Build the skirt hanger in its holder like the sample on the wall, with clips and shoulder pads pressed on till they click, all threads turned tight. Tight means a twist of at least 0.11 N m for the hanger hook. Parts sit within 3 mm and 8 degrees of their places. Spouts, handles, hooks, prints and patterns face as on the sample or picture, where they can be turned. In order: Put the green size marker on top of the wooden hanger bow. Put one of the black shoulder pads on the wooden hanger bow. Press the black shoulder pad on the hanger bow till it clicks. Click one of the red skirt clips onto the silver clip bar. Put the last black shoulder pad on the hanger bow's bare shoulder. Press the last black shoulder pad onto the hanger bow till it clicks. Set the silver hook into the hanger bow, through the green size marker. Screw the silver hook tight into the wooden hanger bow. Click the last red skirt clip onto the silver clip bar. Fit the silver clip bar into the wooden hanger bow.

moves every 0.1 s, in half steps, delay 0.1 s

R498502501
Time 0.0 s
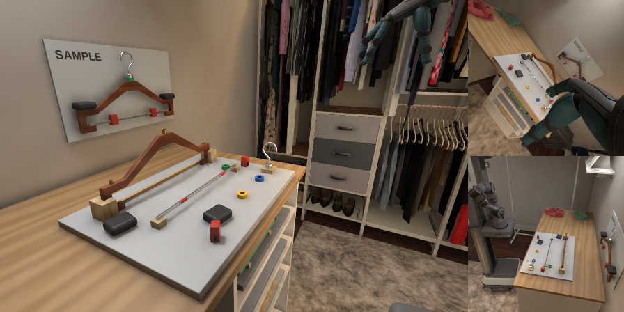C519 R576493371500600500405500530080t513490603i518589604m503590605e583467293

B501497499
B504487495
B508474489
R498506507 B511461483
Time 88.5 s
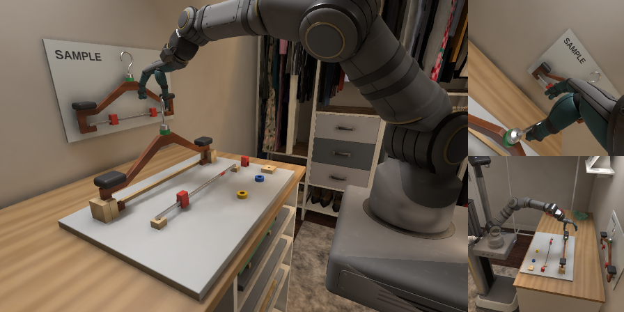C519 R445515412482598510414479546073t510496604i517583606m504582606e538483347

R437504521t503499500
R462504542
R490504553t504502501
R523502552t502503501
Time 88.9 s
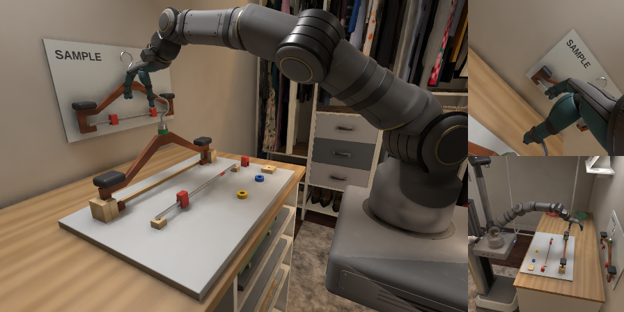C519 R435515415482598510414480546077t513492604i517583606m504582606e531491355

R550502544t501504501
R567502525t499504501e529456469
R573502503t498503501e537450453
R562502477t497502500
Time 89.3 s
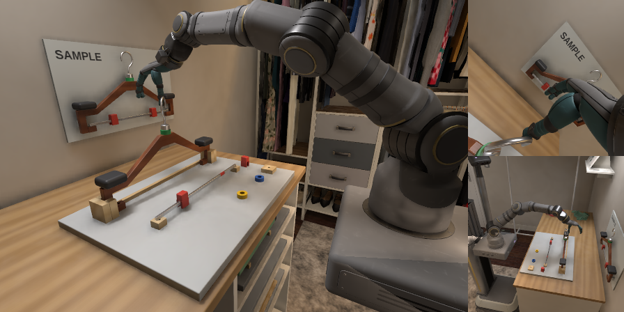C519 R443515421482598510414479546073t516497605i517583606m504582606e533488357

R545504459501500498500t497501500i500498500m500498500
R514512446511502489500t498501499i500496500m500496500
R489518445523506479500t500501499m500496500
R473522456532508473500t501501499i500497500m500495500
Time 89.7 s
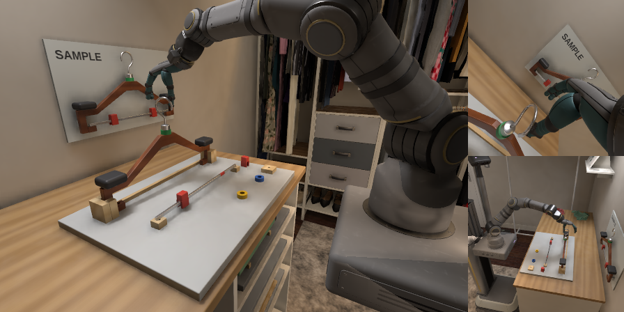C519 R450516415484598513414480546066t511501605i517580606m504580606e539482348

R467520470535508470500t502499500i500501500m500500499
R463516487537508469500t502504501i500497500m500498500
R460514499536506471500t501509501i500494500m500498500
R461512509525506479500t502512500i500493500m500496500
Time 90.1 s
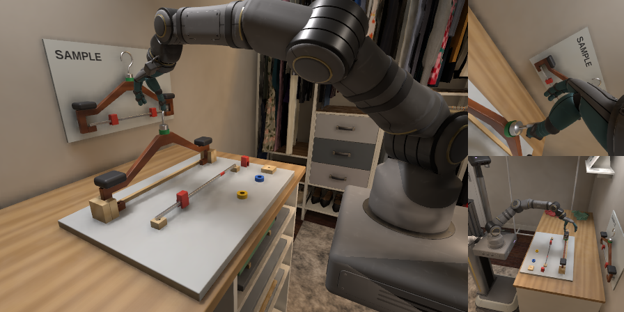C519 R445518411502594534413486546064t512501605i517578606m504577605e533491342

R466510513i500494500
R475506515t502511500m500497500
R481506514t502501500i501504500m500502500
R486504510
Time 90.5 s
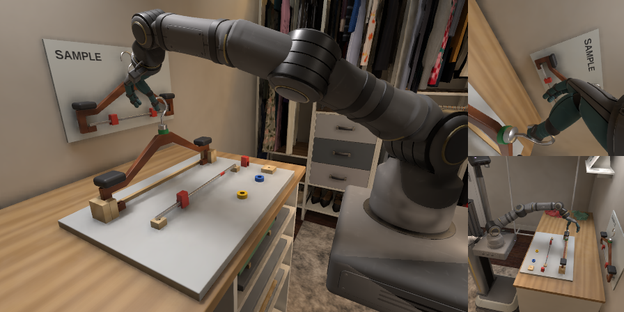C519 R440519412510591541413488547060t511499604i517571606m504574605e527499347

R489504507499498502500t503505501
R499500504489496511500t503508501
R512496499477494521500t503511501
R536492494467494530500t503513501e543434459
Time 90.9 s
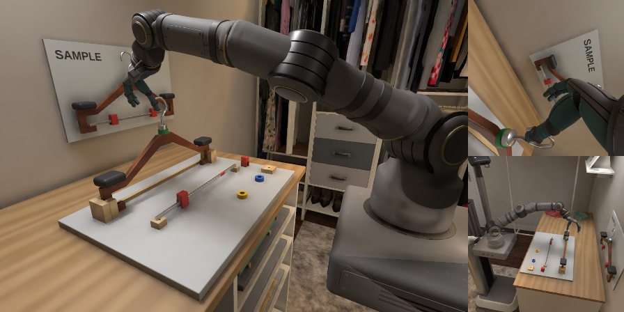C519 R440519412507592539412487546068t512495604i518576606m504576605e527499349

R560490492463494533500t503513501e561416456
R575488494461492533500t503510501e574408469
R577490500464492529500t501502500e577412493
R553494504474494520500t499496500
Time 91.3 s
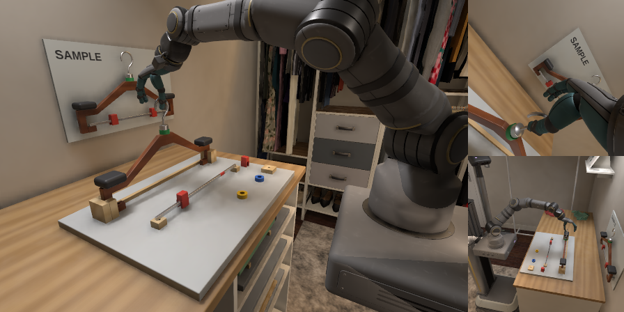C519 R448517410488598519413481546055t515508605i518576606m504576605e536486342

R528500505
Rt498495500
R502504501498500501500
R501502502
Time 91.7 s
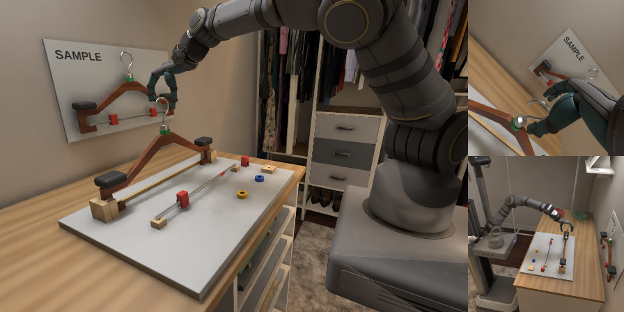C519 R453516410482598510414479546060t513503605i518576606m504576605e543479343

hold
hold
R503488503500502500500
R508476506500506500500t500501500i500499500m500497500
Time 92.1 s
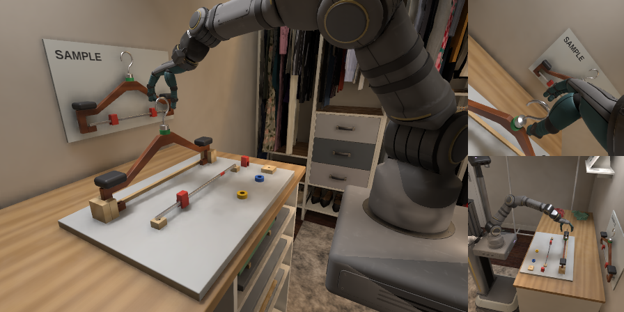C519 R453516411482598510414479546061t513502605i518576606m504576605e543479343

R522480513498514499500t500507500i500493500m500492500
R535500521496524499500t500511500i500489500m500488500
R552524531496534499500t500510500i500490500m500488500
R560538537493542498500t500510500i500490500m500495500
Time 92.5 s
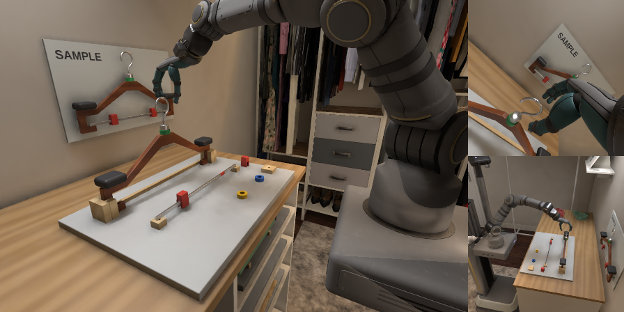C519 R457513413483598510418480554046t513509605i518568606m504568605e544478342

R567544542493548498500t500503500i500495500m500495500
R567546542493550498500t500503500i500496500e485526467
R568544543493550498500t500500499m499500500e479530468
R567544542493548498500t500504499i500496499m500499500e476534473
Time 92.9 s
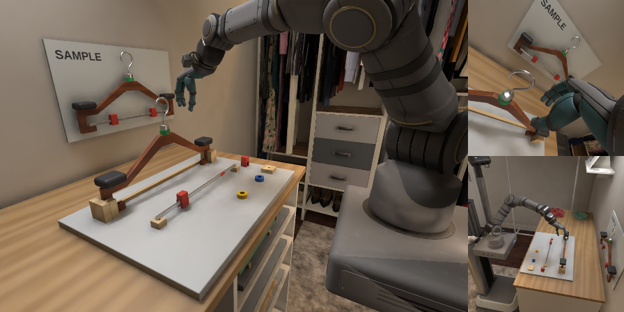C519 R468520419487599510436483575034t513515605i518562606m504562605e543480337

R566542542493548498500t500502500i500499500
R565544540493548498500t500503500i500498500
R566544542493550498500t500506499i499497499m500497499
R566544542493550496500t500501500i500501500m500499500
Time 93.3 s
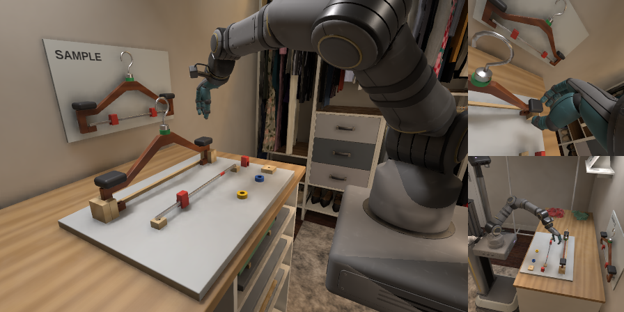C519 R479527426490599510459487590030t513518604i518559606m504561605e539486333

R566544542493550496500t500499500i500502500
R565544540493548498500
R563546541493548498500
R563546539493548498500
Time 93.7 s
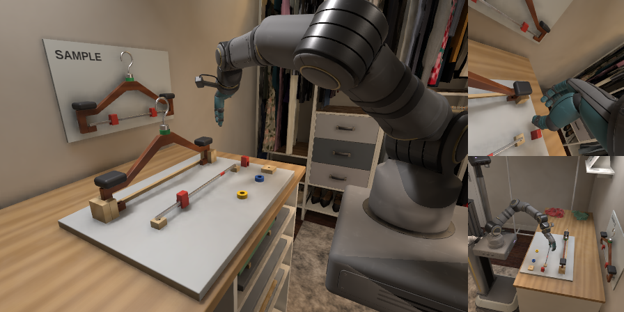C519 R490534433494600507487492599029t513518604i518560605m504560605e534492333

R561548539493550498500
R560552537493550498500
R556556537493550498500e469548531
R550560532493548498500
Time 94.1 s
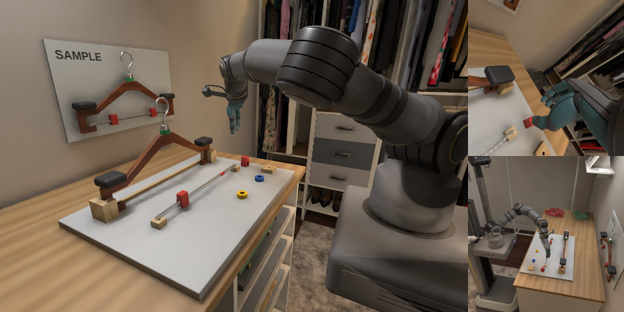C519 R501542439497600505516496599030t513518604i518561605m504560605e529499337

R543562528493548498500
R535564521493544498500
R523556516495538497500
R513546509495528497500
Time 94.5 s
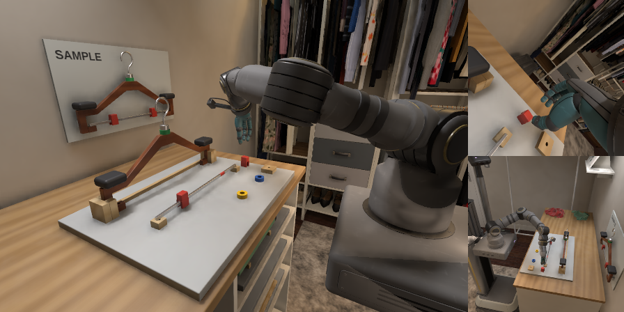C519 R508552443499600501542499591030t513518604i518561605m504560605e524507343

R505528505498516499500
R502516501
hold
hold
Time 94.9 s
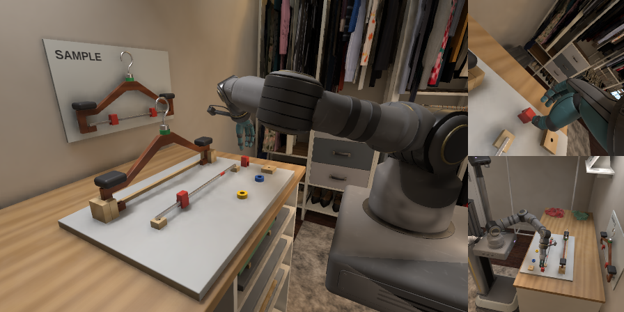C519 R509557444500600500551500586030t513518604i518561605m504560605e523511346

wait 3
R501512502500506500500
R501524504500512500500
R501538504500518500500
R501548504500518500500
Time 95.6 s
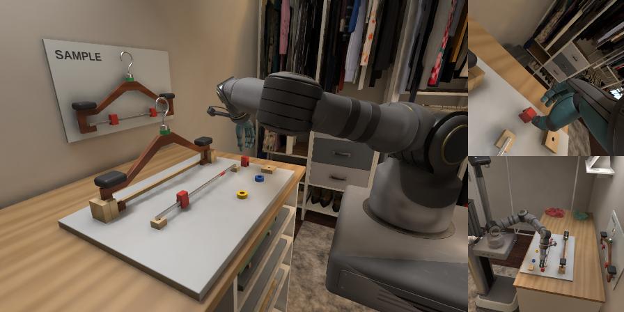C519 R509558444500600500553500585030t513518604i518561605m504560605e522512346

R501550502
R501546502500506500500
R501530502
hold
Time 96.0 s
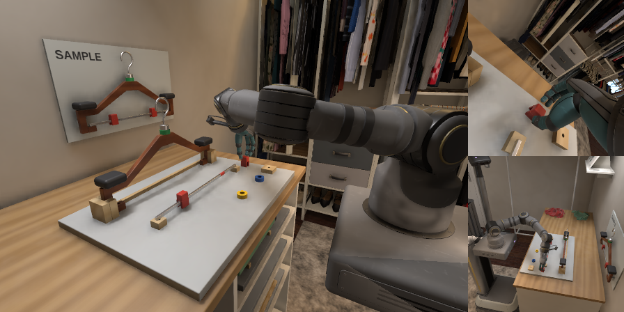C519 R509566444500600500560500580030t513518604i518561605m504560605e521517348

hold
Rt500502500i500497500m500497500
Rt500504500i500495500m500495500
Ri500495500
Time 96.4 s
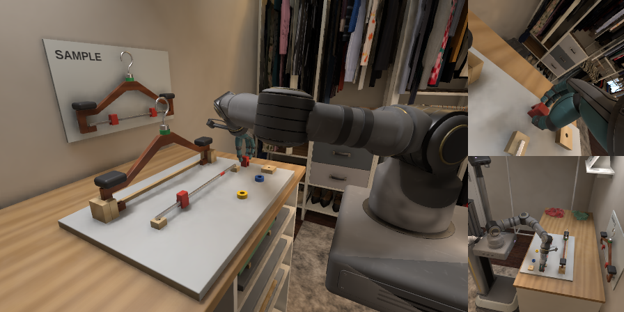C519 R509567445500600500560500580028t513519604i518559605m504559605e521517348

Rt500504500i500495500m500495500
Rt500504500i500495500m500495500
Ri500495500m500495500
Rt500503500i500495500m500495500
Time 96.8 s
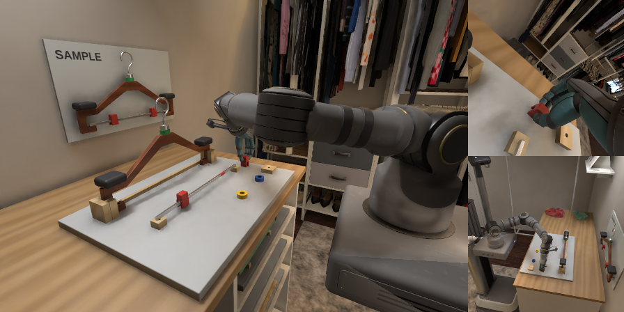C519 R509567445500600500560500580017t513523604i518553605m504553605e521517348

Rt500499500m500495500
R500504500t500503499i500498499m500499499
Rt500508498i500496498m500499499
Rt501513497i499495498
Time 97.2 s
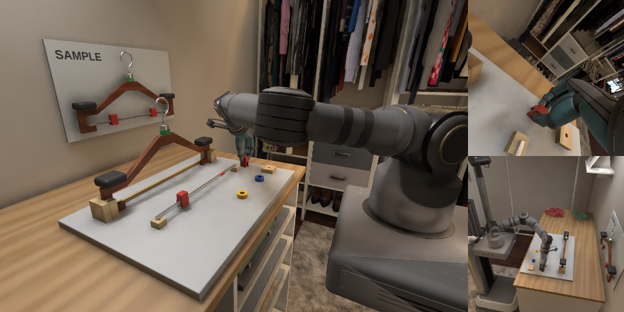C519 R509567445500600500560500580015t513523604i518551605m504550605e521517348

Rm500498499
Ri499493498m500496498
hold
hold
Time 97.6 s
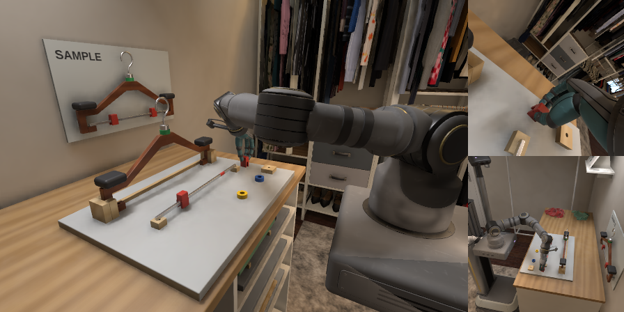C519 R509568444500600500560500580013t513525604i517551605m504551605e521517348

R499484498500498500500e501496496
R496466495500492500500
R490458486500480500500
R483464478500468500500
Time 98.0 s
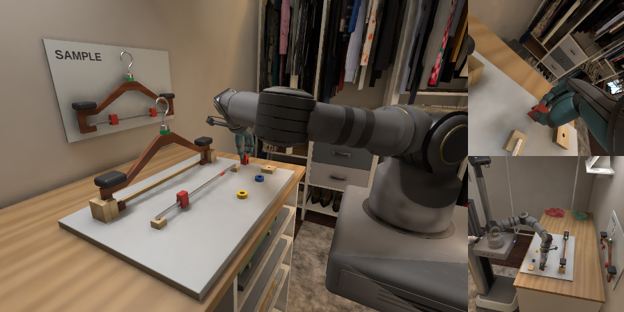C519 R508564444500600500558500581013t513525604i517551605m504551605e521517347

R479476470500458500500
R478480467500454500500
R478482467500454500500
R477482469500454500500
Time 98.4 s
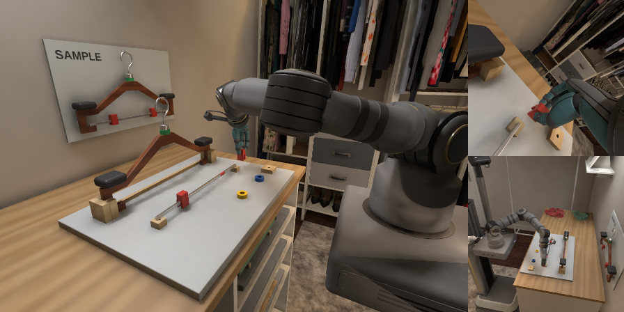C519 R505559439500600500537500593013t513525604i517551605m504551605e523511341

R477482469500454500500
R477484469500452500500e527454470
R479484468500452500500e530452473
R479484470500452500500e532450479
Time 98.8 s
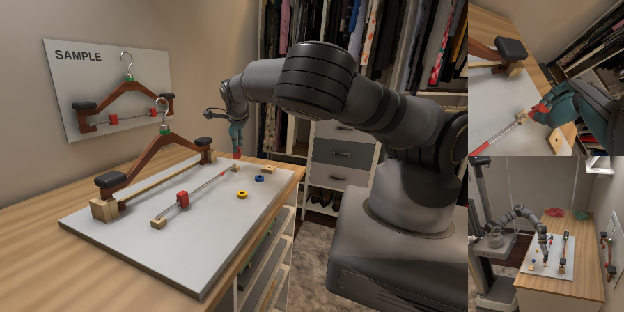C519 R501556433500600500510500599013t513525604i517551605m504551605e528503334

R479484470500454500500
R479484470500454500500
R479486470500454500500
R480486472500454500500
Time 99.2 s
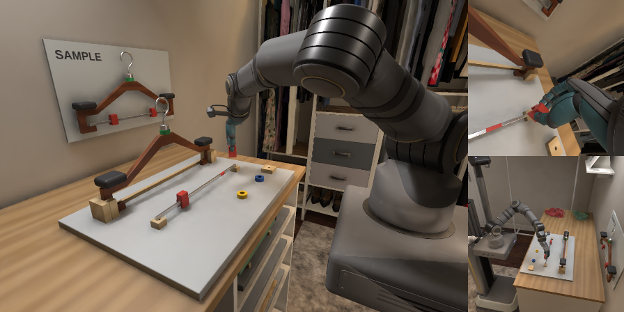C519 R497553428500600500483500599013t513525604i517551605m504551605e533495331

R480488474498454501500
R480490474498452501500
R480492474498452501500
R481494476500452500500
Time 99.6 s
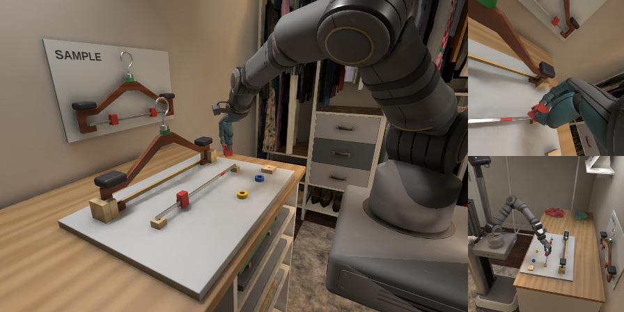C519 R494550423500600500457500590013t513525604i517551605m504551605e540485333

R483500478500454500500e544452531
R484504480500454500500t500510497m500497499e541456536
R486508481500454500500e541460543
R487510483498454501500e539462550
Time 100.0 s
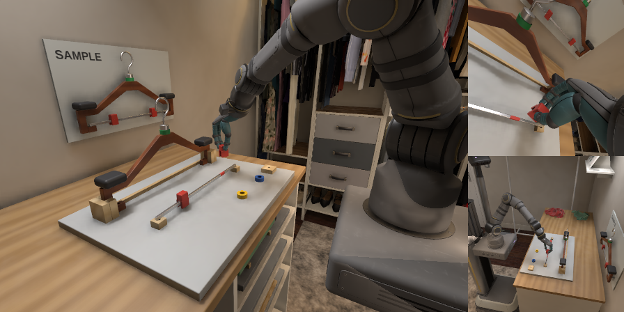C519 R491550419500600500434500575013t513525604i517551605m503551605e548476338

R490518486498454501500e533468553
R492522492500456500500
R495524495500464500500
R498520499500474500500
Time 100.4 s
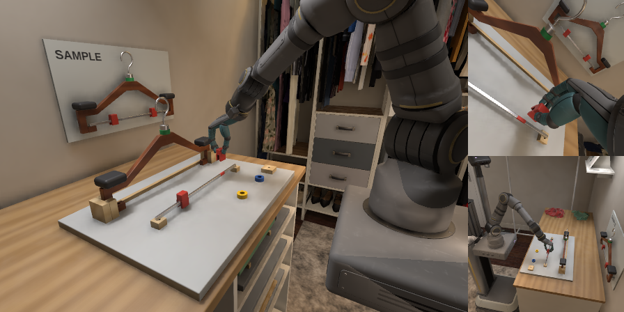C519 R489552416500600500416500555014t513525604i517551605m503551605e553471347

R500514500500484500500
hold
hold
hold
